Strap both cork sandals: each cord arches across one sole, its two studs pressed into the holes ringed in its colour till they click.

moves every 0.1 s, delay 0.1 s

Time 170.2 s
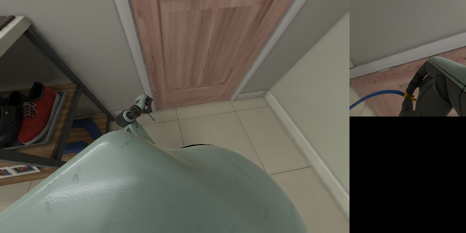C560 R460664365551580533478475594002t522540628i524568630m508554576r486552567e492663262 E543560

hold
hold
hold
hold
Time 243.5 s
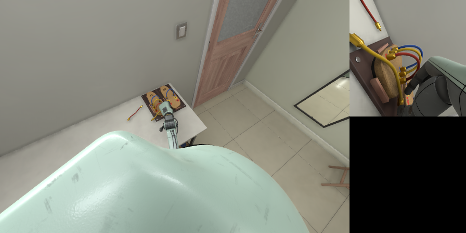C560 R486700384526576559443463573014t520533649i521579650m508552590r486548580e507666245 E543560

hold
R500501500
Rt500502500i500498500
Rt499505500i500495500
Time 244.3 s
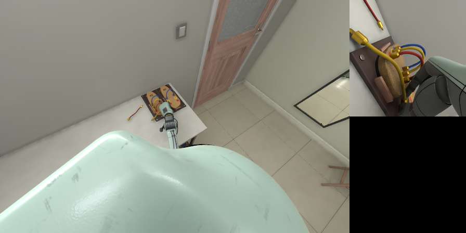C560 R486701385526576559443463573005t519539649i521573650m508553590r486548580e507666246 E543560

Rt500505500i500495500
Rt501504499i501496499m500500499
Rt501511496i502489496m500500496r500500497
Rt502518494i503482493r500500496
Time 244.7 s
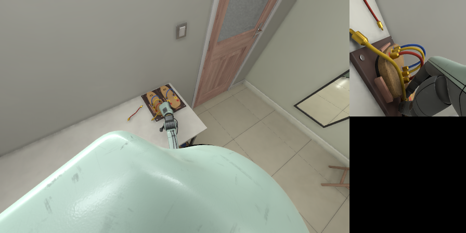C560 R486701385526576559443463573002t519541649i521570651m508553589r486548580e507666246 E543560

Rt502518494i503482493m500500496
R499497500t502519494i503481493m500500496r500500496
R498494499i503482493m500500496
R498490497m500500496r500500497
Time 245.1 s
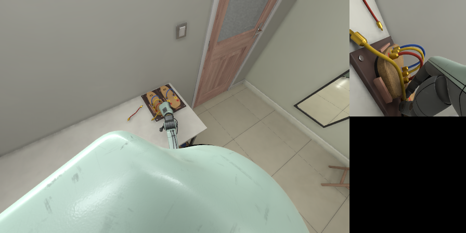C560 R486701385526576559443463573000t519541649i522569650m508553583r486548574e507666246 E543560

R498489497m500500496r500501497
R498493498
Rm500500497r500501497
Rm500501497r500501497
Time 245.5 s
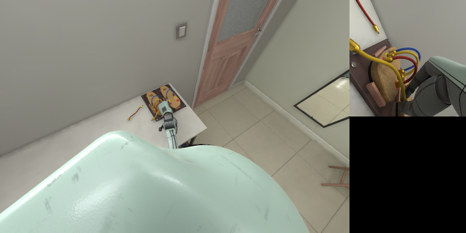C560 R485697384526576559443463573000t519542649i522569650m508553579r486549571e507666245 E543560

hold
hold
R500495500m500500499r500502499
R500487500e500491500
R500479500e500482500
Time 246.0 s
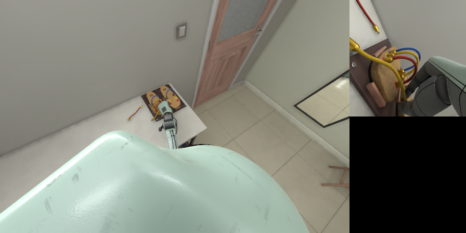C560 R485696384526576559443463573001t519542649i522569650m508554576r486551568e507666245 E543560

R500474500e500478500
R500477500e500479500
R500480500e500480500
R500482500e500480500
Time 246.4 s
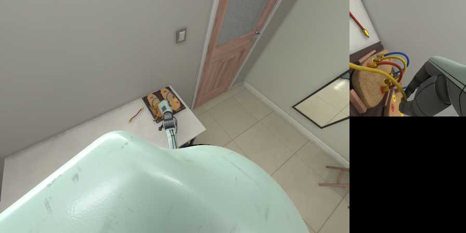C560 R485695384526576559443463573001t519542649i522569650m508554576r486552567e507666246 E543560

R500484500e500480499
R500491500e500484499
hold
hold
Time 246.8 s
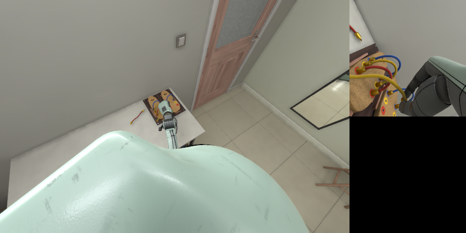C560 R485697384526576559443463573001t519542649i522569650m508554576r486552567e507666245 E543560

hold
hold
R499498499499501500500
R492492496494504499500
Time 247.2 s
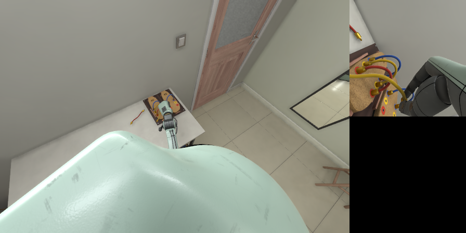C560 R485697384526576559443463573001t519542649i522569650m508554576r486552567e507666245 E543560

R486484493489508499500t503519493
R487480492486510502500
R490479492484511505500
R499480494485510508500
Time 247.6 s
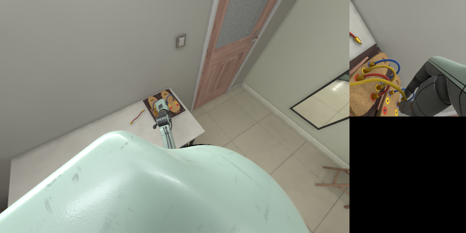C560 R481692381531584545451474583001t519542648i522569650m508554576r486552567e506666251 E543560

R514484496488509514500
R531490502493507517500
R545495509498506514500
R550498512500508512500
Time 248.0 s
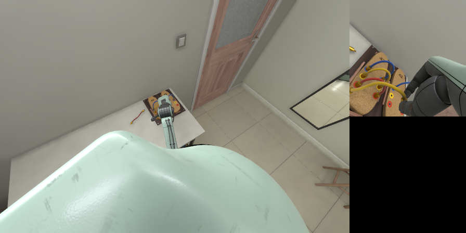C560 R486685378519595526466481592001t519542648i522569650m508554576r486552567e505665258 E543560

R546499511501514511500
R537500508500520510500
R527500506499524508500
R520499505497526504500
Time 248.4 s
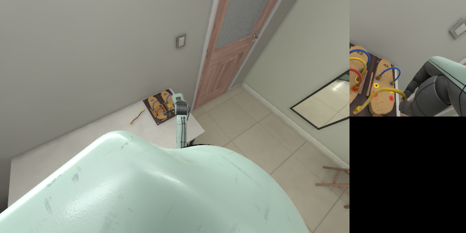C560 R505685383506597524490477597001t519542648i522569650m508554576r486552567e508665259 E543560

R516500506494526501500
R512500509490525500500
R508499512486522502500
R506499513483520504500
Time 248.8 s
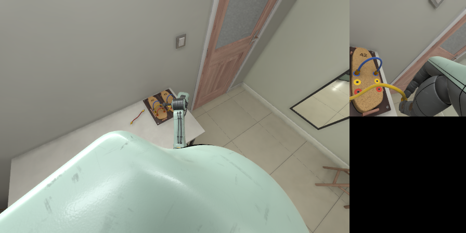C560 R513685385508599512528486595001t519542648i522569650m508554576r486552567e507663269 E543560

R505499513481518508500
R505499513483517512500
R506499512486517515500
R505500510490518517500
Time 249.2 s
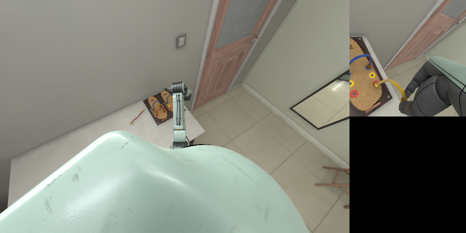C560 R515686390495599485554516583001t519542648i522569650m508554576r486552567e507655291 E543560

R504501509494519518500
R502501507497520517500
R500501505500522516500
R497501503502523514500
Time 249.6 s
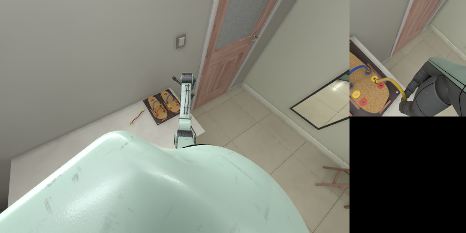C560 R515686394464591480568541562001t519542648i522569650m508554576r486552567e512649302 E543560

R495502501503524512500
R495502501505525510500
R493502501506525509500
R492502500506525508500
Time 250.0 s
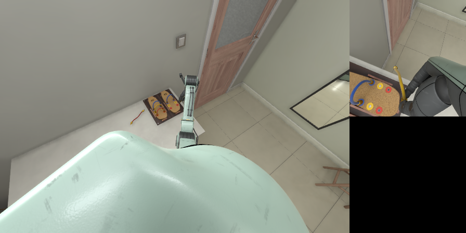C560 R513686396443582502577552537001t519542648i522569650m508554576r486552567e514651298 E543560

R490502500507525508500
R489503500509525508500
R487503500511524507500
R485504502513522506500
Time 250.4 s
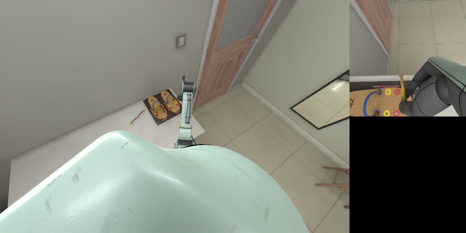C560 R508687397440573534579560512001t519542648i522569650m508554576r486552567e511656289 E543560

R482507505517519506500
R478513507517515504500
R472522508512509499500
R470529509504504492500
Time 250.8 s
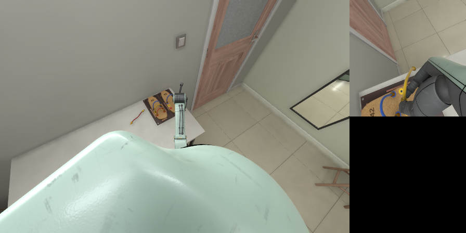C560 R501690401449557565576564504001t520542648i522569650m508554576r486552567e507661276 E543560

R473532507496501484500
R479527506491500478500
R484520504489500476500
R488513503488501475500
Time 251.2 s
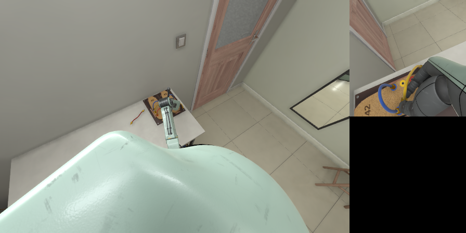C560 R490703404465568565589546500001t520542648i522569650m508554576r486552567e500659280 E543560

R491509502488501475500
R493506502489500478500
R495505502491500483500
R497503501494500489500
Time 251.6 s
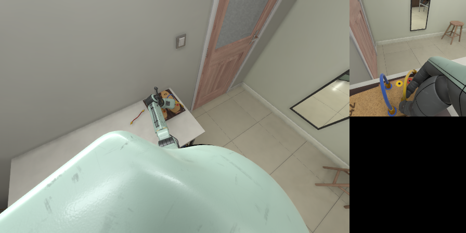C560 R487709404493586551599511495001t520542648i522569650m508554576r486552567e490652293 E543560

hold
R500499499500500499500
hold
hold
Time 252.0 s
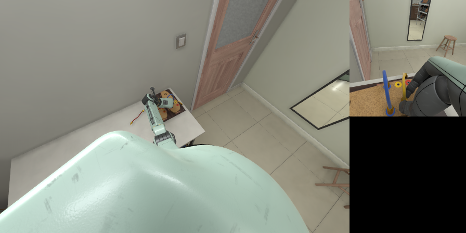C560 R486709405502588547600500494001t520542648i522569650m508554576r486552567e486649297 E543560

hold
hold
hold
hold
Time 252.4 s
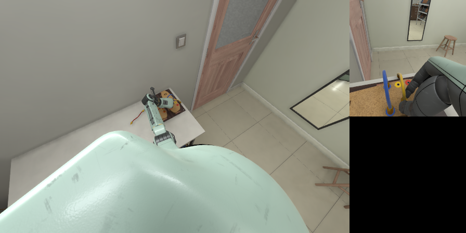C560 R486709404502588547600500494001t520542648i522569650m508554576r486552567e486649296 E543560

R501504499t503525491i505476490
R501509499500500499500t503526490i505474489
R501509499t503526490
R500505500t509523491i496475488
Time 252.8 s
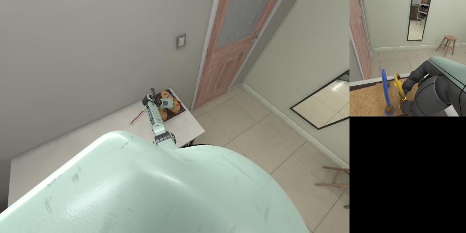C560 R487711404503588547600500494000t515545647i531567650m508554576r486552567e486649297 E543560

R500507499t510525491
R499509499
hold
hold
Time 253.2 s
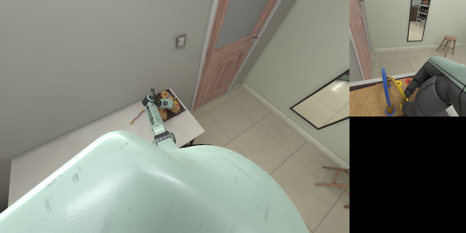C560 R486712405503588548600499494000t513542648i522567649m508554576r486552567e486649298 E543560

hold
hold
R501505498t509526491i504478491
R501502499t509524492i504479492
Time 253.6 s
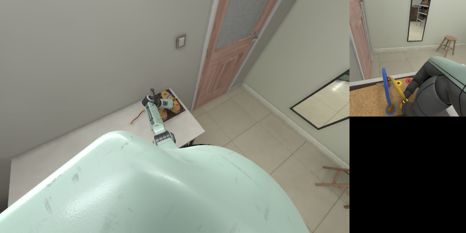C560 R486712405503588548600499494000t513542648i522567649m508554576r486552567e486649298 E543560

R500499500t509523492i504480492
R499498499t508522493i502481493
R499497499
hold
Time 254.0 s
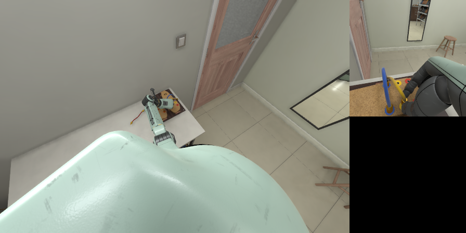C560 R486711404503588547600500494000t513542648i524567650m508554576r486552567e486649296 E543560

Rt508521493i504481492
Rt508520494
Rt507520494
hold
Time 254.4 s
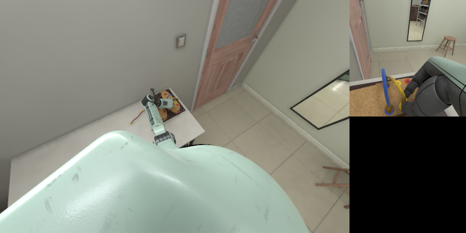C560 R486711404503588547600500494000t515542648i524568650m508554576r486552567e486649297 E543560

R501500500
hold
hold
hold
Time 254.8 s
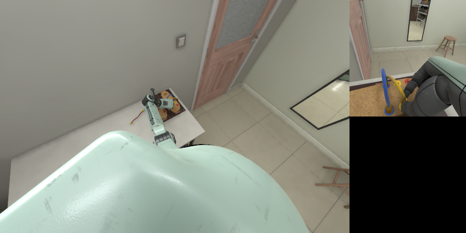C560 R487711404503588547600500494000t515542648i524568650m508554576r486552567e486649297 E543560

R502498501498500507500
R504498501497500514500
R504500501498500510500
R502503500
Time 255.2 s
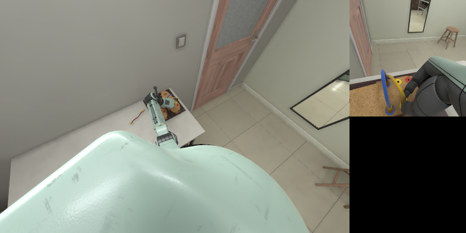C560 R487711404492589545599512494000t515542648i524568650m508554576r486552567e489650296 E543560

R500505500500500501500
R499505500
R500505500
R501505500
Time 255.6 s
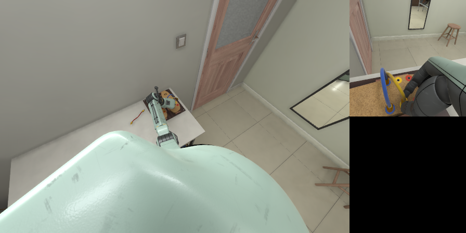C560 R487712405491589545599513494000t515542648i524568650m508554576r486552567e490650296 E543560

R501505500
Rt508520494i501482493
hold
hold
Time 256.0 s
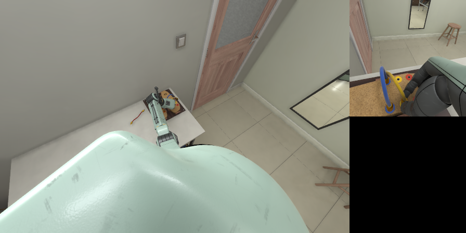C560 R487713405491589545599513494000t515542648i524568650m508554576r486552567e489650296 E543560

hold
R500506500t507523492i502478491
R500509500t508529489i504473488
R500512499t507530488
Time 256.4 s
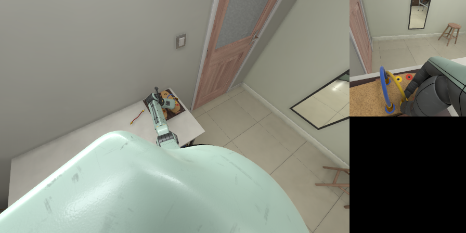C560 R487714405491589545599513494000t516542648i522568650m508554576r486552567e489650297 E543560

R499513500i505473488
R500511500
R500511500
R500511501i504472487
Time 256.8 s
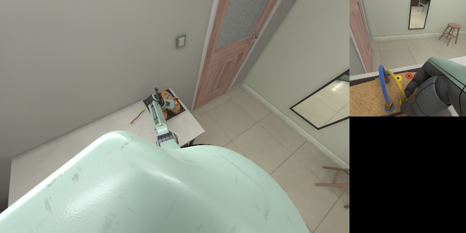C560 R487715405491588546599513494000t516542648i523568650m508554576r486552567e489650298 E543560

hold
hold
R500505501t505522492i502479491
R501501501t501508498i500493498
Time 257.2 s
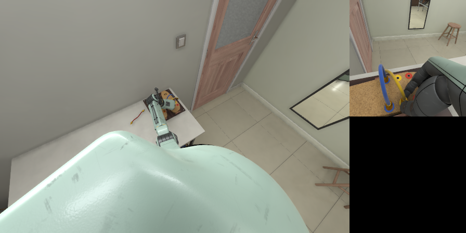C560 R487715405491589546599513494000t516542648i524568650m508554576r486552567e489650298 E543560

R501501501t500499500i500501500
R501500498t501501500i501500500
R502493488500497499500t501501500i501500500
R505485480500494497500t501501500i500500499
